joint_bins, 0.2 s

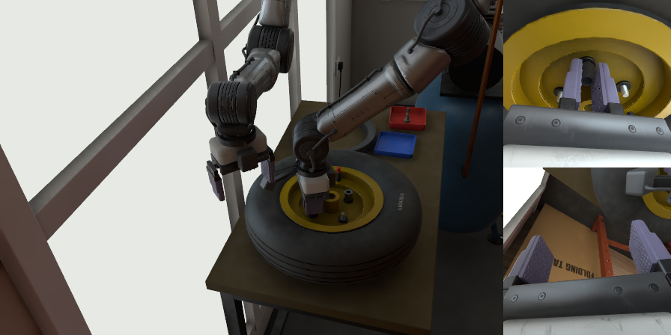R joints 21 4 -7 83 6 -103 -38, 522 -220 265, 0 0 -100, -70 71 0, 94. L joints 51 -14 -121 46 71 -52 -166, 390 -119 113, 0 0 -100, -90 -44 0, 16. Torso joints 657. Camera 1198 94 837, -74 -32 -59, -33 94 -10

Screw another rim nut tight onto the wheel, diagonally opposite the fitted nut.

128 128 128 128 128 128 128 254 128 128 128 128 128 128 126 70 128
